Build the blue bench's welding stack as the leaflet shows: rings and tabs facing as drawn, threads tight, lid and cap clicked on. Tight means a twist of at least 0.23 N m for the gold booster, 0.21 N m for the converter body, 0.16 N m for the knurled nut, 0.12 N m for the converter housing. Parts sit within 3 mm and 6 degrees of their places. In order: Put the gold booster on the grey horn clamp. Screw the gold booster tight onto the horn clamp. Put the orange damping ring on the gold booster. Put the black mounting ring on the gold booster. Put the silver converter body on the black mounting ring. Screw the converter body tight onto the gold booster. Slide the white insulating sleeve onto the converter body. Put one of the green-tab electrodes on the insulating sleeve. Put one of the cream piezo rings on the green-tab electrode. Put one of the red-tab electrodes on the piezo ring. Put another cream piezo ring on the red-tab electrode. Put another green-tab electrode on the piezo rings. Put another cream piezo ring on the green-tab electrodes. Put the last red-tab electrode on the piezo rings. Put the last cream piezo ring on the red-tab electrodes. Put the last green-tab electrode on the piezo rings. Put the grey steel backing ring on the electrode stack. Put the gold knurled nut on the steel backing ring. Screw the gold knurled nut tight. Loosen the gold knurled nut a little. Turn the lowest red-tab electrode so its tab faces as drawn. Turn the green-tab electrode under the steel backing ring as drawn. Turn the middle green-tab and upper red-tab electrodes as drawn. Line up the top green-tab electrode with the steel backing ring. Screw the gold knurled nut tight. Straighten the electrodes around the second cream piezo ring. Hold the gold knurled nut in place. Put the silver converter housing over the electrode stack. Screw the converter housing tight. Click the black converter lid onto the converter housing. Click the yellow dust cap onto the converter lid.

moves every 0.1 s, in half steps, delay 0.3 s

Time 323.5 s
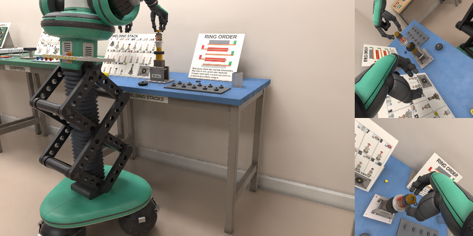C517 R476497668502600500550499586034t515523624i524571625m507572625r490540566l478539560e504427576 L422498706500600500420500561036t515479624i524427626m506428625r490460566l479461560e334480693

R501498502501406502500e535582493
R501500502499402503500e533602518
R503502501499398503500e521598536 Le500500500
R503502501498394504500
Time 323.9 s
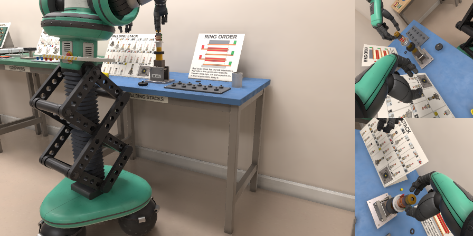C517 R477497668502600501482500598034t515523624i524571625m507572625r490540566l478539560e513439567 L422498706500600500420500561036t515479624i524427626m506428625r490460566l479461560e334480693

R498500501498388504500t500501500i500499500m500498500
R496500500498386504500t500504500i500496500m500495500e477524587
R496500500498384501500
R497500499498384501500i500496500m500495500
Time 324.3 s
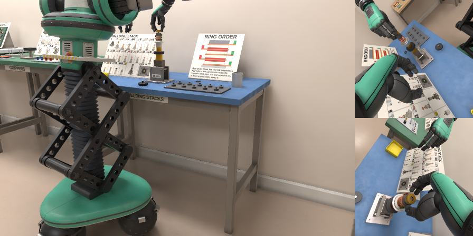C517 R477497668502600501415501553033t515523624i524571625m507571625r490540566l478539560e516458577 L422498706500600500420500561036t515479624i524427626m506428625r490460566l479461560e334480693

R496500498498390501500t500503500i500496500m500495500e448502597
R499500498496426500500i500496500m500495500
R499498498497468499500t500498500i500496500m500495500
Ri500496500m500499500
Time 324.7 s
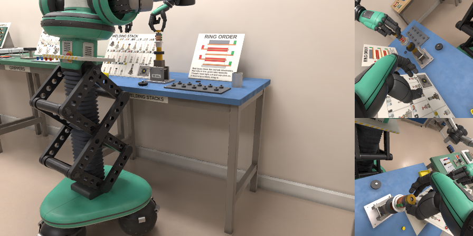C517 R477497668500600502403500475024t515526624i524566625m507565625r490540566l478539560e508460596 L422498706500600500420500561036t515479624i524427626m506428625r490460566l479461560e334480693

Rt500503499i499500500m500499499
Rt500509499i499499499m499497498r500500498l500501498
Rt501513498i499497499m499495498r500500497l501500497
Rt501511498i500496499r500500497l501501497
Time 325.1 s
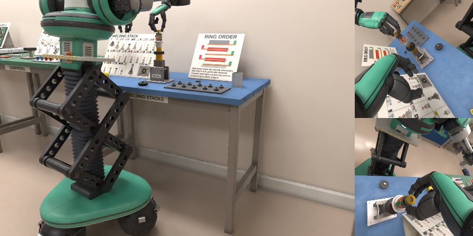C517 R476497668500600501408500462022t515525624i524563625m507562626r490540566l478539560e506460600 L422498706500600500420500561036t515479624i524427626m506428625r490460566l479461560e334480693

Ri500494499m500493498r500500497l501501497
Rr500500497
Rr500500497l500500498
Rt501511497i499496498r500500497l500500498
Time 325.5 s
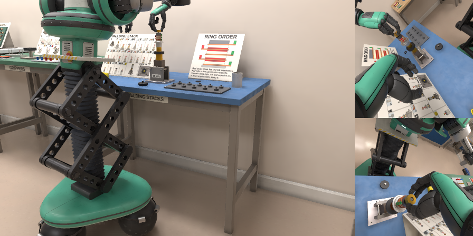C517 R477497668500600500408500462019t515528624i523563625m506562625r490540563l479539556e506460600 L422498706500600500420500561036t515479624i524427626m506428625r490460566l479461560e334480693

R499500498
Rr500501497l500501498
hold
hold
R500500500500546500500r499501499l500501499
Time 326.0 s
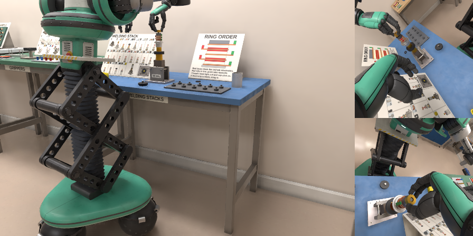C517 R477497668500600500407500462019t515527624i523562624m506561625r490540558l479540553e506460600 L422498706500600500420500561036t515479624i524427626m506428625r490460566l479461560e334480693

R500500500500590500500
R502500499500614500500e551496404
R500500500500616500500m500495498r500502499
R500500500501616502500e532476403
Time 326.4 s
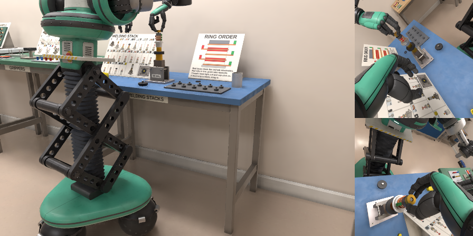C517 R477497668501600500400501491019t515528624i523562624m506561625r490542557l478542551e510461593 L422498706500600500420500561036t515479624i524427626m506428625r490460566l479461560e334480693

R500500500503614501500
R500500500503608501500
R500498500503604501500
R500500500502600499500e492448470
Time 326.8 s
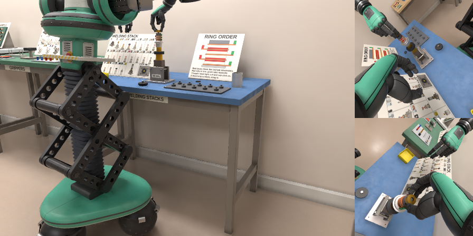C517 R477497668501600500425501566019t515528624i523562624m506561625r490543556l478542551e517456574 L422498706500600500420500561036t515479624i524427626m506428625r490460566l479461560e334480693

R500500500500600500500
R500500500500602500500
R500500500502606499500
R500500500501608497500e466446557
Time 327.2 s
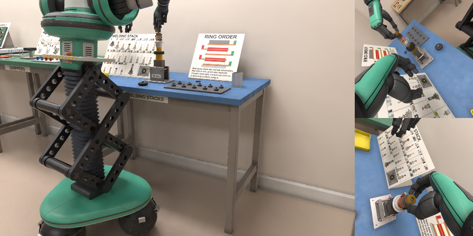C517 R477497668500600500479500598019t515528624i523562624m506561625r490543556l478542551e517450568 L422498706500600500420500561036t515479624i524427626m506428625r490460566l479461560e334480693

R500500500499612498500
R500500500499616498500
R500500500499616498500e441466594
R500500500498616497500
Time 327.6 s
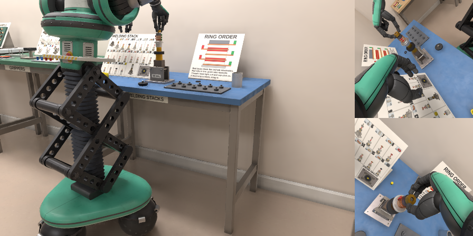C517 R477497668499600500559500581019t515528624i523562624m506562625r490543556l478542551e510437577 L422498706500600500420500561036t515479624i524427626m506428625r490460566l479461560e334480693

R499500498498616497500e435486588
R499500498499616498500e429484578
R501498497499616498500e433492568
R499498498499598498500t501506499i500498500m500496499
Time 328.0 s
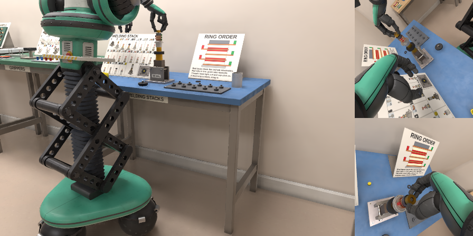C517 R477497668499600501599501512019t515528624i523562624m506562625r490543556l478542551e498433595 L422498706500600500420500561036t515479624i524427626m506428625r490460566l479461560e334480693

R499500498497556499500t500501500i500499500m500499500
Rt500499500i500501500m500501500
R500500500500502500500t500499500i500502500m500501500
R500498500t500498500m500502500
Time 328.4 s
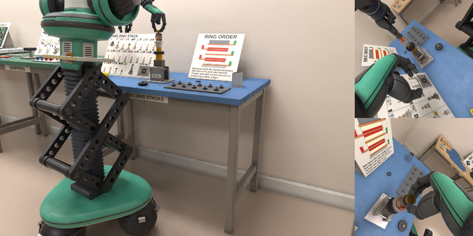C517 R477497668500600501587500451020t515528624i524563625m507562626r490543556l478542551e490432604 L422498706500600500420500561036t515479624i524427626m506428625r490460566l479461560e334480693

Rt500498500i500503500m500503500
Rt500495500i500505500m500508500r500498502l500499502
Rt501497500i500505500r500497504l501498503
Ri500504500r500498507l501498505
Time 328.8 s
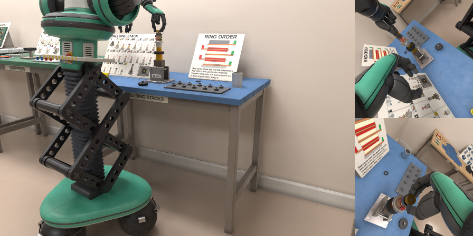C517 R477497668500600501586500449025t514525624i524565625m507564626r490543556l478542551e489433605 L422498706500600500420500561036t515479624i524427626m506428625r490460566l479461560e334480693

Rl500499504
Rr500499503
Rr500500502l500500502
R500500500500484500500m500500499r500500502
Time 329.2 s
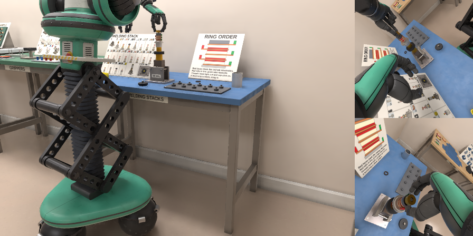C517 R477497668500600501586500449034t515522624i524571625m507571626r490541562l479539556e489433605 L422498706500600500420500561036t515479624i524427626m506428625r490460566l479461560e334480693

R500500500500442500500r500500502l501500502e518484471
R500500500500406500500r500500502
R500498500500388500500e546482432
R500500500500386500500l500500501
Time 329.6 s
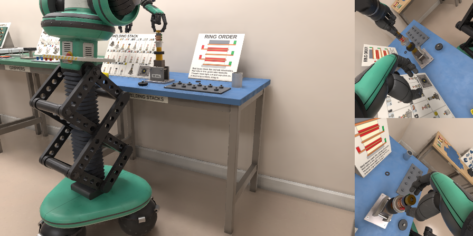C517 R477497668500600501593500464034t515522624i524571625m507571625r490540565l478539558e490432603 L422498706500600500420500561036t515479624i524427626m506428625r490460566l479461560e334480693

R500500500500386500500
R500500500500386500500e562520411
R498500501501386502500
R497498499501386502500e553540412
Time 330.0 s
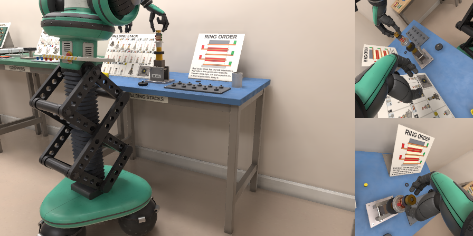C517 R477497668500600500591500542034t515522624i524571625m507571625r490540566l479539560e501431588 L422498706500600500420500561036t515479624i524427626m506428625r490460566l479461560e334480693

R499498498501388502500
R500500500501392502500
R501500502501398502500e527550463
R501500502501402502500
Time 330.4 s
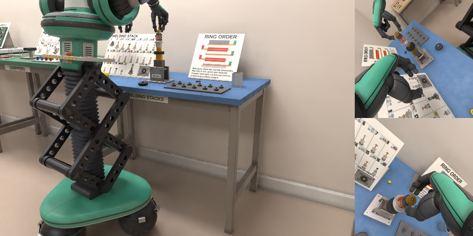C517 R476497668501600499532500595034t515522624i524571625m507571625r490540566l479539560e512438572 L422498706500600500420500561036t515479624i524427626m506428625r490460566l479461560e334480693

R500498500502402503500e520570507
R500500500499400503500e516582528
R502502499499396503500
R500500500498390504500i500501500
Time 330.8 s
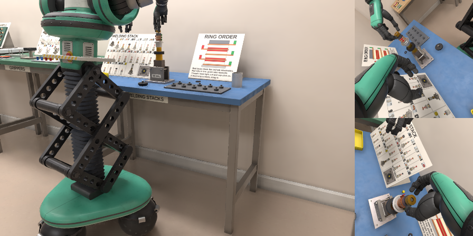C517 R476497668502600500462500592034t515522624i524571625m507571625r490540566l479539560e516450568 L422498706500600500420500561036t515479624i524427626m506428625r490460566l479461560e334480693

R497502499498386504500t500505500i500496500m500496500
R497500499498384501500i500496500e468520597
R499500498498384501500m500496500
R499500498498386501500t500504500i500497500m500496500e448500602
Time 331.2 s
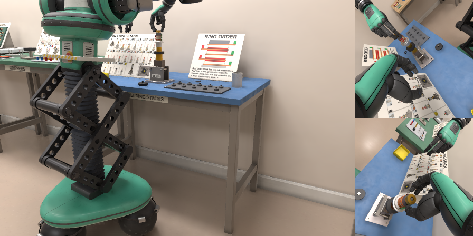C517 R477497668501600501409501540032t515523624i524570625m507570625r490540566l479539560e516461581 L422498706500600500420500561036t515479624i524427626m506428625r490460566l479461560e334479693

R496500498498414501500i500497500m500496500
R496498498497456499500t500504500i500497500m500496500
Rt499499500i500497500m500496500
Ri500497500m500495500
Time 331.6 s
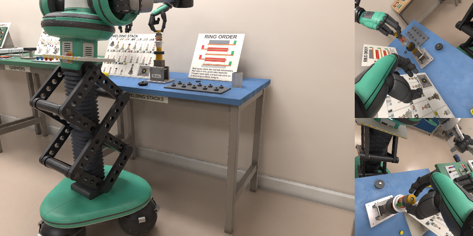C517 R477498668500600501405501467023t516527624i524565625m507565625r490540566l479539560e507462598 L422498706500600500420500561036t515479624i524427626m506428625r490460566l479461560e334480693

Ri500496500m500501500
R500500500
Ri500496501
Rt500505499i499500500m500497500
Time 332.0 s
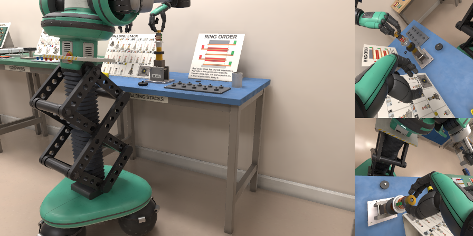C517 R476497667500600500408501462022t516525625i524562625m507562626r490540566l479539560e506462600 L422498706500600500420500561036t515479624i524427626m506428625r490460566l479461560e334480693

Rt500508499i499498499m500496499r500500497l500500498
R500500500500528500500t500507499
R499500503500572500500t500507499i500497499m499496499r500500497l501500497e536498442
R501500502500604500500t500508498i500496499r500500497
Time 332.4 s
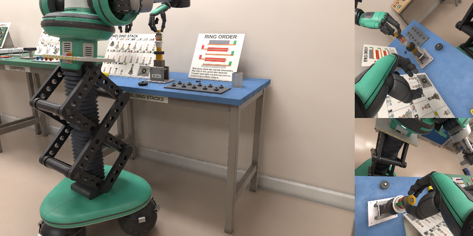C517 R477498667501600500407501462020t516526625i524561626m507562625r490540565l478539559e506462600 L422498706500600500420500561036t515479624i524427626m506428625r490460566l479461560e334480693

R500498500501614502500t501509498m500496499r500500497l501501498
R500500500503616501500t502510497i499494498m500496498r500500497l500500498e537484400
R500500500503614501500t503511498m500495498r500500497l500500498
R500498500503610501500t503512497i498494498m500494498l500500498
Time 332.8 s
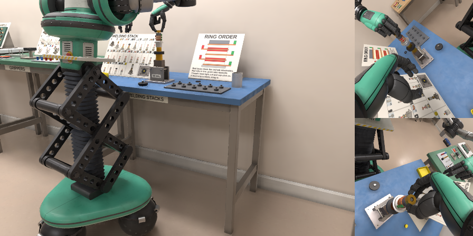C517 R477498668501600500403501524019t514528624i524561625m506561626r490540561l479540556e514462585 L422498706500600500420500561036t515479624i524427626m506428625r490460566l479461560e334480693

R500500500501606502500r500501497l500501498
R500498500500602500500l500501498e497456463
R500498500502600499500l500501498
R500498500502600499500
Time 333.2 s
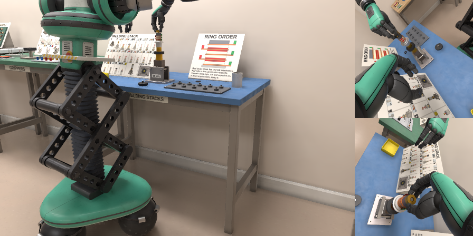C517 R477498668500600500448500585018t514528624i524561625m506561625r490540558l479540553e518456570 L422498706500600500420500561036t515479624i524427626m506428625r490460566l479461560e334479693

R499500498502604499500i499493498r500501499l500501499e480450525
R500500500499608498500
R500500500499612498500
R500498500499614498500t503511497r499502499e453456587
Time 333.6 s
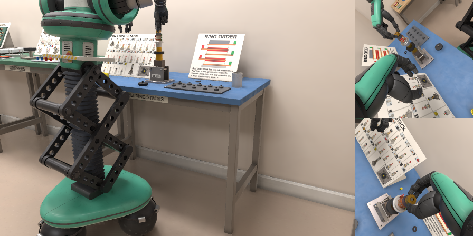C517 R477497668499600500516500599018t514528624i524561625m506561626r490541557l478541551e515447569 L422498706500600500420500561036t515479624i524427626m506428625r490460566l479461560e334479693

R500498500501616497500
R499498498498616497500e441472594
R499500498498616497500e437482592
R499500498496616498500e423464579
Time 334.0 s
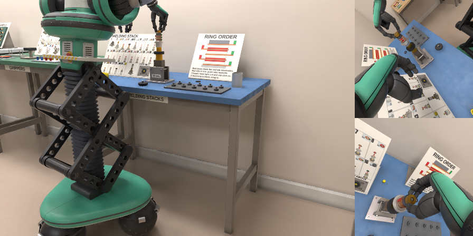C517 R477497668499600501582500557018t515528624i524561625m507561626r490543556l478542551e507438585 L422498706500600500420500561036t515479624i524427626m506428625r490460566l479461560e334480693

R499498498499616498500e418464570
R499498498499610498500t503509498i499494498m500495498e432482558
R499498498499574498500t501504499i499498499m500498499
R500498500497532499500t499500500i500501500m500501500
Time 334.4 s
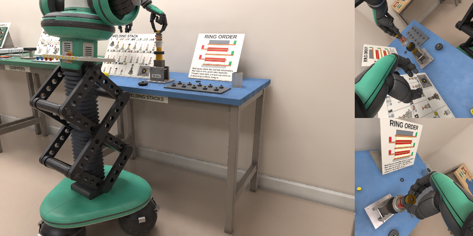C517 R477498668500600501598501480018t515528624i524561625m507561625r490543555l478542551e493432601 L422498706500600500420500561036t515479624i524427626m506428625r490460566l479461560e334480693

Rt500499500i500501500m500501500
Rt500498500i500502500m500502500
Rt501498500i500502500m500502500
Rt500495500i500506500m500506500r500499501l500500501
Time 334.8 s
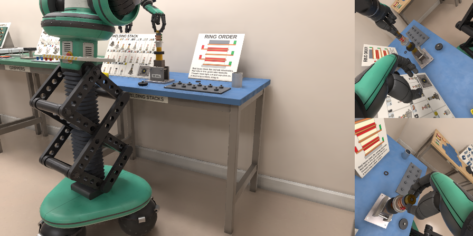C517 R477498668500600500586500449021t514526624i524562625m507563626r490543555l478542551e488433606 L422498706500600500420500561036t515479624i524427626m506428625r490460566l479461560e334480693

Ri500508500m500508500r500498504l501498503
Rt500498500l501497504
Rr500499506l500499503
Rl500500502
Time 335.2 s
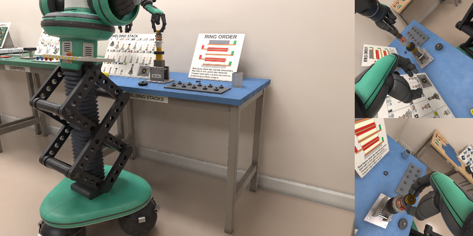C517 R477498668500600500586500449031t515522624i524568625m507569626r490542557l478541552e488433606 L422498706500600500420500561036t515479624i524427626m506428625r490460566l479461560e334480693

Rr500500504l500500502
R500500500500496500500
R500500500500460500500r500500502l501500502e510484478
R500500500501418502500
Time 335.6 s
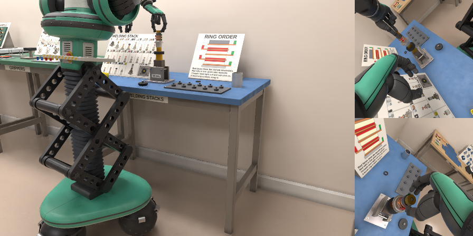C517 R477498668500600500586500449035t515522624i524572625m507572626r490541563l478540556e488433606 L422498706500600500420500561036t515479624i524427626m506428625r490460566l479461560e334480693

R501498497500392500500r500500501l501500502e543476434
R502498499500386500500r500499501
R500498500500384500500
R498500501501386502500e562514411
